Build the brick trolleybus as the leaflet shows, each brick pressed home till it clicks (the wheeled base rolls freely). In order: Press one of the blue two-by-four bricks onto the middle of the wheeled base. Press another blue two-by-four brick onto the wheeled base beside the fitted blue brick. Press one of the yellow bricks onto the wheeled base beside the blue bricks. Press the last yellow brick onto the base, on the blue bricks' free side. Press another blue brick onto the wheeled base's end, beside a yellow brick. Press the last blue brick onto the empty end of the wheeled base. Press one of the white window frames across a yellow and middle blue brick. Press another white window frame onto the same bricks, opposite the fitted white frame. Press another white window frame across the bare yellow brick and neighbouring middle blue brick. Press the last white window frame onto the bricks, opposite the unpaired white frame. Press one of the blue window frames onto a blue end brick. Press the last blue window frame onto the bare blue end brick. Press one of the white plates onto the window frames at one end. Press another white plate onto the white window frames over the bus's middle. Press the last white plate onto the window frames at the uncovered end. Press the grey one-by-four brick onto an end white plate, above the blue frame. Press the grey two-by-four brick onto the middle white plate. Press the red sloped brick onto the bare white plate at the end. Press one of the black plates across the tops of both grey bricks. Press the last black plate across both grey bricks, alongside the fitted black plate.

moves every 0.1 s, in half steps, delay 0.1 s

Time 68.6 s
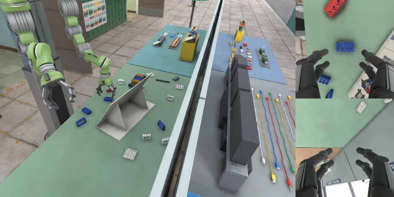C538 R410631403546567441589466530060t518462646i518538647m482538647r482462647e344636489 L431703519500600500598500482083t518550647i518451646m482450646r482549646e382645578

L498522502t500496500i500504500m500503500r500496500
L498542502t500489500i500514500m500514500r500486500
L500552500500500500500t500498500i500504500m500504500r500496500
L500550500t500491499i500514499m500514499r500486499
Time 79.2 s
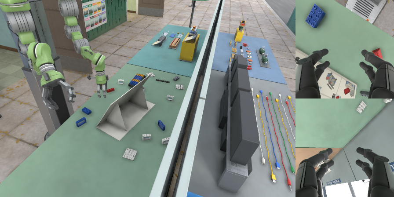C538 R410631403546567441589466530060t518462646i518538647m482538647r482462647e344636489 L424696513500600500483500599084t518550647i518450647m482451647r482550647e380637577

L431502434498422500500
L433504437498424500500
L438512442498432500500
L451520456498446500500
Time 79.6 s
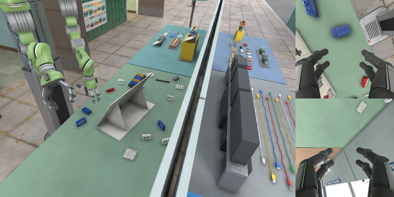C538 R410631403546567441589466530060t518462646i518538647m482538647r482462647e344636489 L409697499501600500433500574084t518550647i518450647m482451647r482550647e376634570

L469526473498464500500
L483522487498482500500
L493512497498494500500
L498502502
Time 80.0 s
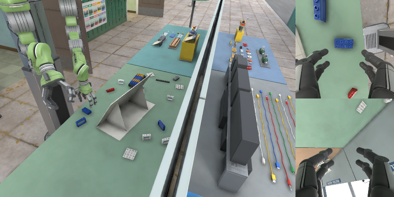C538 R410631403546567441589466530060t518462646i518538647m482538647r482462647e344636489 L403702493501600500417501556084t518550647i518450647m482451647r482550647e374633565

hold
hold
L497524493t500498500i500502500m500501500r500498500
L495548483500502502500t500496500m500502500r500497500
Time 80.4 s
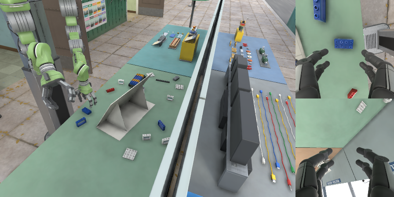C538 R410631403546567441589466530060t518462646i518538647m482538647r482462647e344636489 L403703492500600499418501557084t518550647i518450647m482451647r482549647e374633565

L497554486t500495500i500504500m500504500r500495500
L499548496t500488499i500516499m500515499r500484499
L498534502t500501500i500503500m500502500r500497500
L499518504t500492499i500513499m500513499r500488499
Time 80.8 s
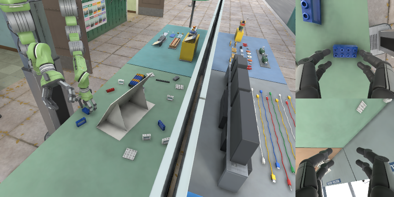C538 R410632403546567441589466530060t518462646i518538647m482538647r482462647e344636489 L403715490499600500418499557064t518541646i518460646m482460647r482539646e376635560

L499506504t500505500i500493500m500494500r500507500
hold
Lt500506500i500491500
Lt500496500i500504500m500505500r500495500
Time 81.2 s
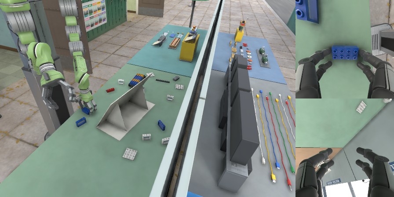C538 R410631403546567441589466530060t518462646i518538647m482538647r482462647e344636489 L403716490500600500418500557073t518545646i518456647m482456647r482543646e376635560

Lt500489500i500512500m500512500r500488500
Lt500488500i500512500m500512500r500488500
Lt500488500i500512500m500512500r500488500
Lt500501500i500499500m500512500r500488500
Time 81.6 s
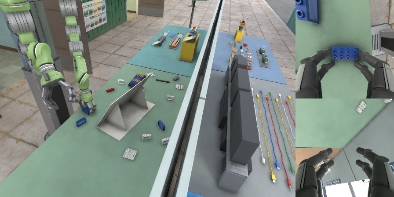C538 R410631403546567441589466530060t518462646i518538647m482538647r482462647e344636489 L403716490500600500418500557060t518537647i518461647m482468647r482532646e375635560

Lt500488497i500520496m500516496r500484496
Lt500474492i500539487m500531487r500470488
Lt500463486i500552477m500539477r500461478
Lm500528484r500472485
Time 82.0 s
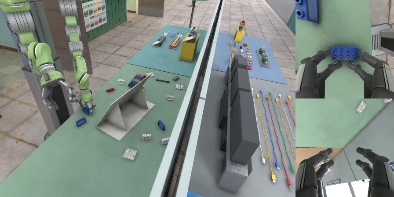C538 R410631403546567441589466530060t518462646i518538647m482538647r482462647e344636489 L403716490500600500418500557057t518535646i518463646m482495638r482505638e376635560

L498490502t500460485i500555475m500520489r500479489
L498480502m500520490
L498460502
L500444502
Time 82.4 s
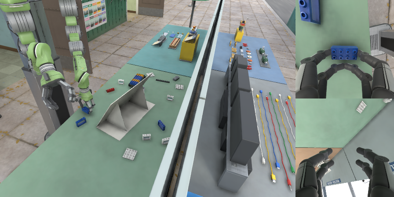C538 R410631403546567441589466530060t518462646i518538647m482538647r482462647e344636489 L403713490500600500418500557056t518535646i518462646m482495639r482505639e375635561

L500440502m500521487r500479487
L498448502
L498470502
hold
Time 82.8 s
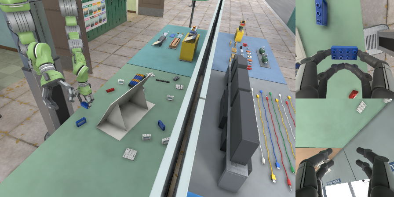C538 R410631403546567441589466530060t518462646i518538647m482538647r482462647e344636489 L403702490500600499418500557056t518535646i518462646m482495639r482505639e375631562

hold
L498498502
L501498506
L517496527
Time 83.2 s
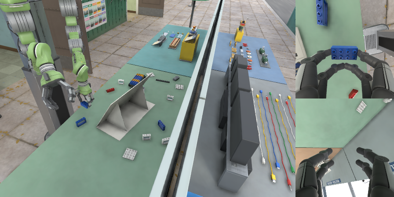C538 R410631403546567441589466530060t518462646i518538647m482538647r482462647e344636489 L403701490500600500418500557056t518535646i518462646m482495639r482505639e375631562

L536496552500498500500
L553494576500494500500e510520551
L564494592500494500500e509522559
L569494599500494500500e509518559
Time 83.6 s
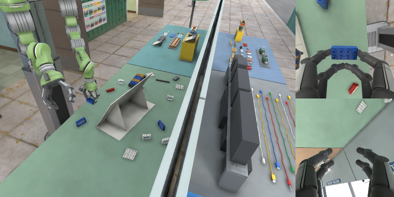C538 R410632403546567441589466530060t518462646i518538647m482538647r482462647e344636489 L412701502499600500417500555056t518535646i518462646m482495639r482505639e376633569

L571494598502494500500
L569494597502494500500
L569494597502494498500
L569494597502494498500
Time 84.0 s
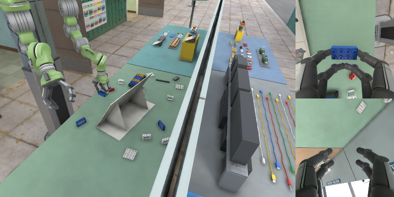C538 R410631403546567441589466530060t518462646i518538647m482538647r482462647e344636489 L429699526500600499414500551056t518535646i518462646m482495639r482505639e378637584

L569494599502494500500
L569494599500494500500
L569494597500494498500
L569494599502494500500
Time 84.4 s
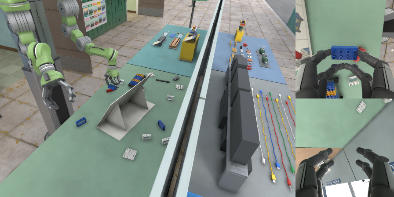C538 R410631403546567441589466530060t518462646i518538647m482538647r482462647e344635489 L443698544499600499412500547056t518535646i518462646m482495639r482505639e380637590

Re502498500 L569494599502494500500e530504521
L571494598502494498500
L571492597502494498500
L569492597502494500500
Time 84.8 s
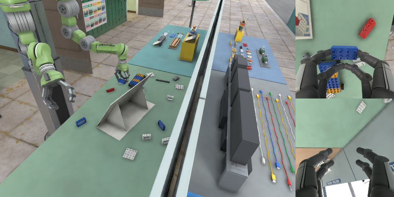C538 R410631403546567441589466530060t518462646i518538647m482538647r482462647e344635489 L458697565500600499410500543056t518535646i518462646m482495639r482505639e386638595

L569494597500494500500
L569494597500494498500
L571492597502494498500
L569492597502494498500
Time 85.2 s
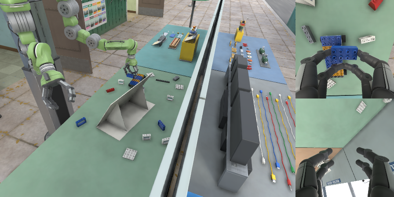C538 R410631403546567441589466530060t518462646i518538647m482538647r482462647e344635489 L474696586499600499408500539056t518535646i518462646m482495639r482505639e397635600

L569494595502494498500
L563500588502494498500
L555508577502494498500
L539518554
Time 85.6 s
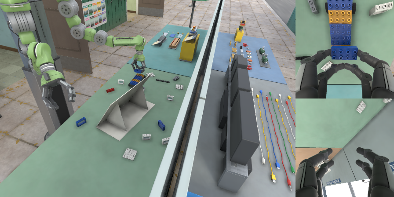C538 R410631403546567441589466530060t518462646i518538647m482538647r482462647e344635489 L488696606499600499406500535056t518535646i518462646m482495639r482505639e410630607

L524524532
L508516513
L500504502
L498498498
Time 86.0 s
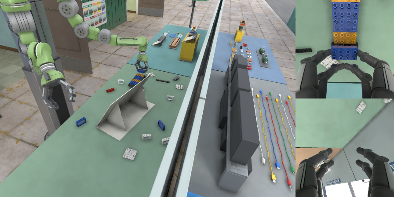C538 R410631403546567441589466530060t518462646i518538647m482538647r482462647e343635489 L493700612500600500406500534056t518535646i518462646m482495639r482505639e416628610

hold
hold
hold
L498498500500498500500
L498498500
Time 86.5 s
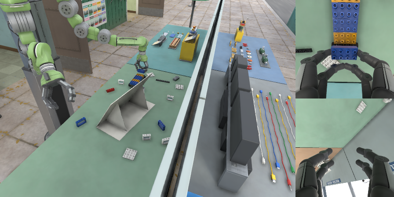C538 R410631403546567441589466530060t518462646i518538647m482538647r482462647e344635489 L493700612500600500406500534056t518535646i518462646m482495639r482505639e416628610

L498508500
L496524501
L494528501
L496520499
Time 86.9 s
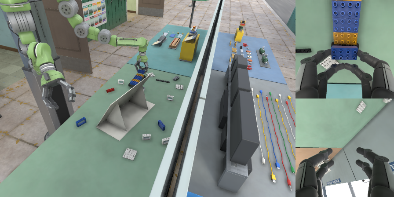C538 R410631403546567441589466530060t518462646i518538647m482538647r482462647e344635489 L493703612500600500406500534056t518535646i518462646m482495639r482505639e416629610

L498512498
L498508498
L496506499
L496506499
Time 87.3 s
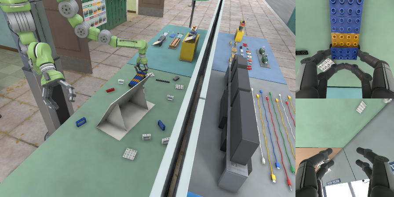C538 R410631403546567441589466530060t518462646i518538647m482538647r482462647e344635489 L493706612500600500406500534056t518535646i518462646m482495639r482505639e416630610

L496504499
hold
hold
L500502498
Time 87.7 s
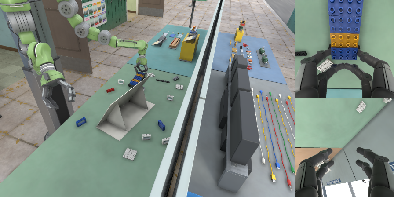C538 R410631403546567441589466530060t518462646i518538647m482538647r482462647e344635489 L492707611500600500406500534056t518535646i518462646m482495639r482505639e416630610

L502506498
L500510500
L498518500
L498526500
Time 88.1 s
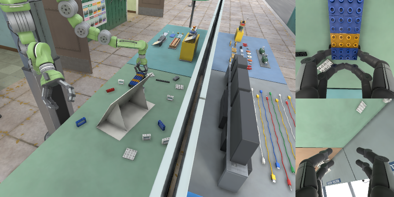C538 R410631403546567441589465530060t518462646i518538647m482538647r482462647e344635489 L492708611500600500406500534056t518535646i518463646m482495639r482505639e417630610

L498530500
L498530500
L496530501
L496530501
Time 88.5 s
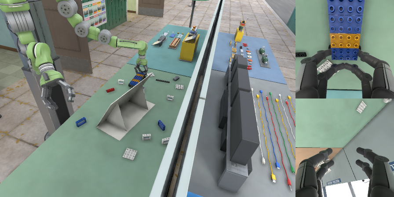C538 R409631403546567441589465530060t518462646i518538647m482538647r482462647e344635489 L492709611500600499406501534056t518535646i518463646m482495639r482505639e418630610

L496520501
L496506501
L498498500
hold
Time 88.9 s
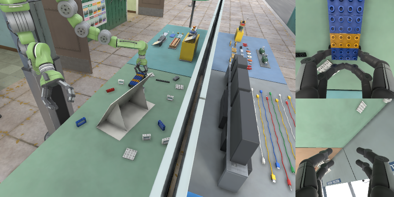C538 R410631403546567441589465530060t518462646i518538647m482538647r482462647e344635489 L492709611500600499406500534056t518535646i518463646m482495639r482505639e417630610

hold
hold
L496500501
hold
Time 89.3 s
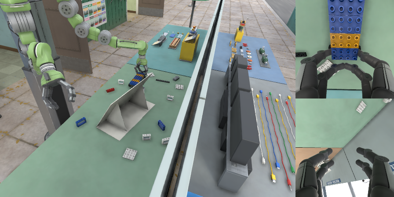C538 R410631403546567441589466530060t518462646i518538647m482538647r482462647e344635489 L493708611500600500406500534056t518535646i518463646m482495639r482505639e417630610

hold
hold
hold
hold
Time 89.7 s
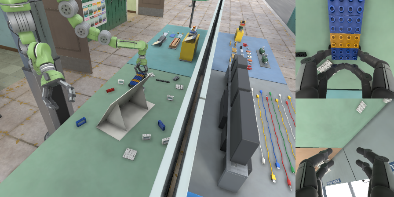C538 R410631403546567441589466530060t518462646i518538647m482538647r482462647e344635489 L493708611500600500406500534056t518535646i518463646m482495639r482505639e416630610

Lt500462486i500552478m500520488r500480488
Lt500481496i500528494m500510495r500490495
Lt500501500i500500501m500501500r500499500
Li500499500m500499500r500501500
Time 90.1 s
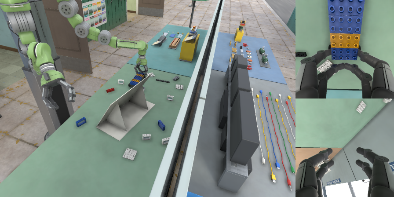C538 R410631403546567441589466530060t518462646i518538647m482538647r482462647e344635489 L493708611500600500406500534057t518536646i518462646m482495639r482505640e416630610

Lt500501500i500499500m500499500r500501500
Lt500502500i500499500m500499500r500501500
Lt500503500i500499500m500498500r500502500
Lt500509500i500492500m500482504r500518504
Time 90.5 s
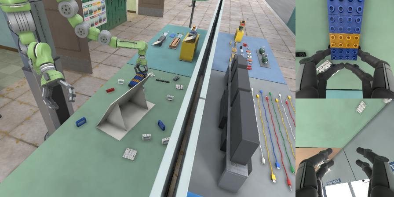C538 R410631403546567441589466530060t518462646i518538647m482538647r482462647e344635489 L492709611500600500406500534063t518538646i518459647m482492640r482508640e416630610

Lt500512501i500487500m500469506r500531506
Lt500508500i500491500m500469505r500531505
Lt500502500i500497500m500478502r500522502
Lt500498500i500502500
